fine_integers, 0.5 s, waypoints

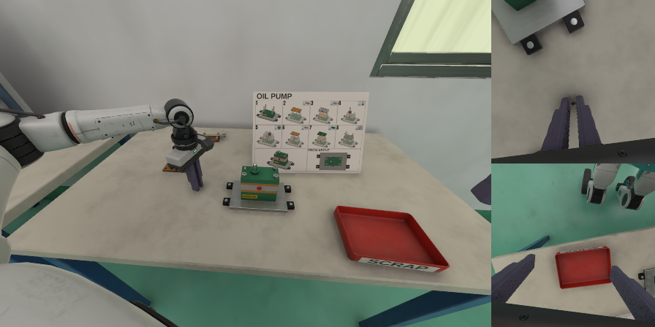R 400 -259 273, 0 1 -100, 0 100 1, 128. L 450 350 14, 0 0 -100, -100 -2 0, 12. Base. Head 24 38. Camera 149 35 429, 72 32 -62, 40 -92 0
40006,-25906,27289,1,-31376,-132,12800,44956,35036,1367,-22465,21947,-23,1187,0,0,0,4136,6683

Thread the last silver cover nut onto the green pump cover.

40025,-25854,27264,1,-31412,-8,12800,44963,35021,3887,-22363,22050,-23,0,-37,-3,2,4123,6673
